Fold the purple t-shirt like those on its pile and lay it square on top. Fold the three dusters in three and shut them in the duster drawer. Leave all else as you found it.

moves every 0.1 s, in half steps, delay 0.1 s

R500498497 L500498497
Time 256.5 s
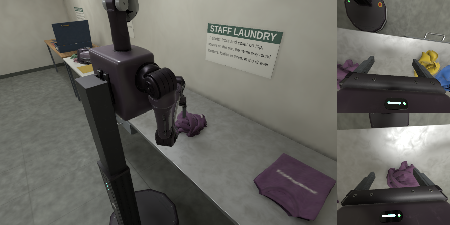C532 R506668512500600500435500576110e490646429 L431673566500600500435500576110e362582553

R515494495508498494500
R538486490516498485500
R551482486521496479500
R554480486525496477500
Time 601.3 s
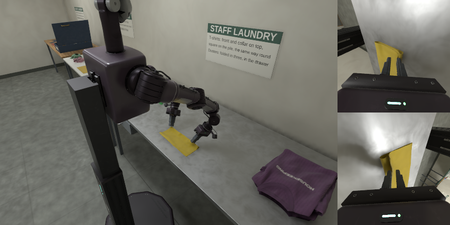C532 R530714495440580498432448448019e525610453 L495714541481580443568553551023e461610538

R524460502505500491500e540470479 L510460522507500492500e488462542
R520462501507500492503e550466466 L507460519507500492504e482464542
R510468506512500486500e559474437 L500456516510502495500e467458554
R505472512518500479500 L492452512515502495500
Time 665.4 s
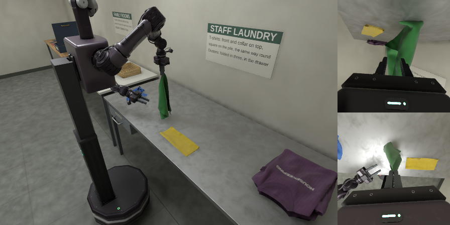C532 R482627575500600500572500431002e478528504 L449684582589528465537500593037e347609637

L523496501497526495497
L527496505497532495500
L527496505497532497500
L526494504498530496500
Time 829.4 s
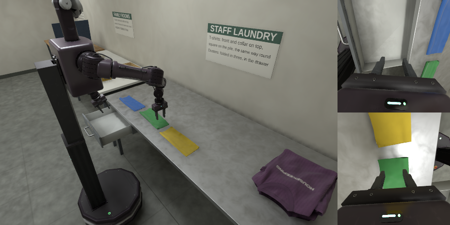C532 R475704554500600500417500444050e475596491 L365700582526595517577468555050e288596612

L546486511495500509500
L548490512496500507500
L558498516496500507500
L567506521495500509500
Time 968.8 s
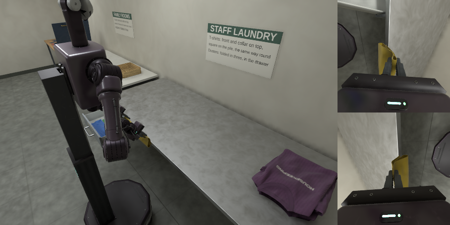C532 R451698496545576546439564454004e442629391 L415698544556577531561436546011e317623559

B500565500
B500566499
B500566499
B500566500
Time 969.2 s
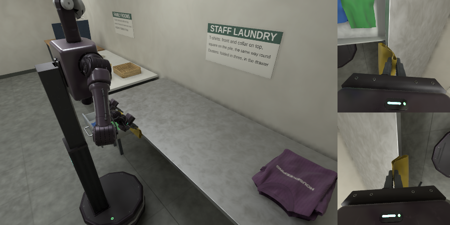C532 R433698520545576546439564454004e424629414 L397698567556577531561436546011e299623582

B500565500
B500564500
B500562500
B500559500
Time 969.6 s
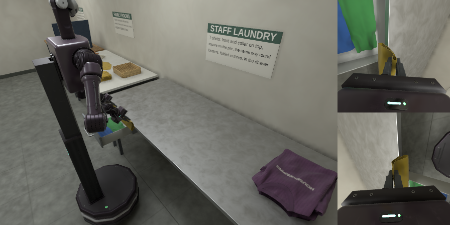C532 R416698542546576546439564454004e407629436 L380698590556577531561436547011e282623605

B500556499
B500553499
B500550500
B500545500
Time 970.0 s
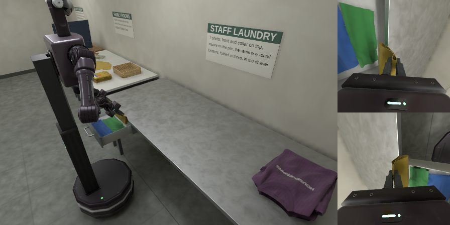C532 R401698562546576546439564454004e392629456 L365698610556577531561436546011e267623625

B500541500
B500536500
B500531500
B500525500
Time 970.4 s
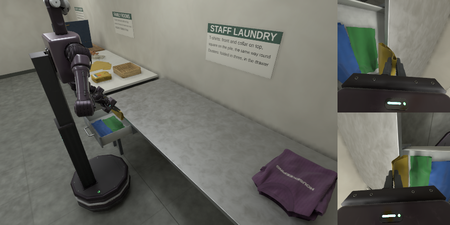C532 R391698576546576546439564454004e380629471 L355698624556577531561436546011e256623640

B500519500
B500513500
B500508500
hold
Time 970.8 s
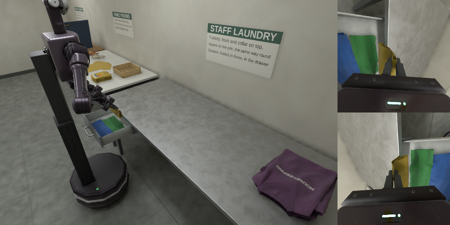C532 R386698582546576546439564454004e375629478 L350698630556577531561436546011e251623647

hold
hold
hold
hold
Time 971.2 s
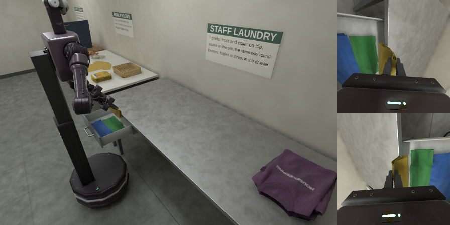C532 R386698582546576546439564454004e375629479 L350698630556577531561436546011e250623648

hold
R499516502500498500500 L497516500500498500500
R499532502 L497534500
R500538503500498500500 L497540500500498500500
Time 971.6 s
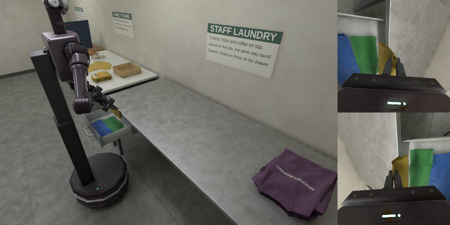C532 R386700582545576546439564454004e375629479 L350700630556577532561436547011e250623647

R500538503500496500500 L497538500500496500500
R497540503 L494538500
R497538503500496500500 L494538500501498498500
R499538502 L494538500501498498500
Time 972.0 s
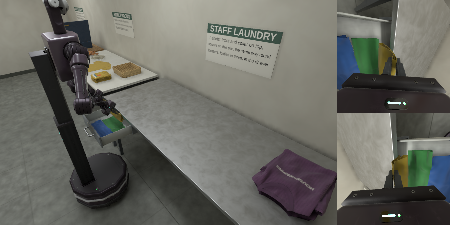C532 R386709583544576547440564452004e375631481 L349709630555576533560436548011e252626645

R500538503500498500500 L497538500500496500500
R500538503 L500540500
R502540501 L500540500
R502540501 L500540500
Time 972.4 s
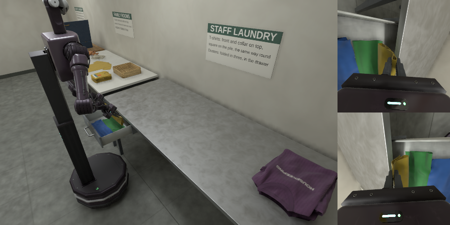C532 R386718584544576548441564452004e374633484 L349718630555576534559436549011e254629642

R504538501 L500538500
R503538503 L502538501
R502538501 L502538501
R506530502 L506530502
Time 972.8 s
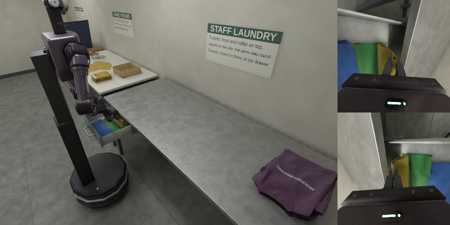C532 R387727584544576548441564452004e373635487 L349727631555576534559436549011e257632639

R512520508 L508520507
R513514509 L511514509
R512512508 L510512506
R506508505 L507508504
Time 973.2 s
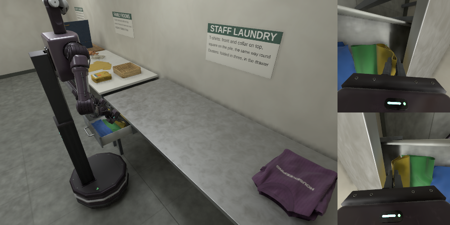C532 R390731586544576548441564452004e373637490 L351731632555576534559436549011e259634638

hold
L498498499
hold
hold
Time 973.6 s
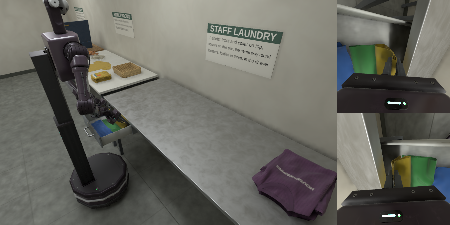C532 R390732587544576548441564452004e373638491 L352732633555576534559436549011e260635638

hold
L498500499
L497500497
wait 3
R500502497 L498500499
R498506496498498499500 L498504496
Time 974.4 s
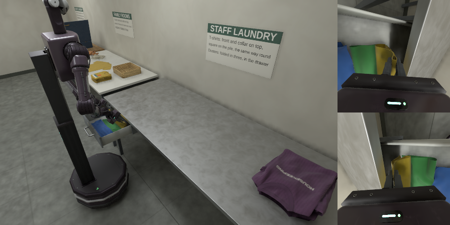C532 R390732587544576548441564452004e373638491 L352732632555576534559436549011e260634638

R495508496 L497508495
R495508496 L495508496
R494508495 L495508496
R492508493499500502500 L494508495
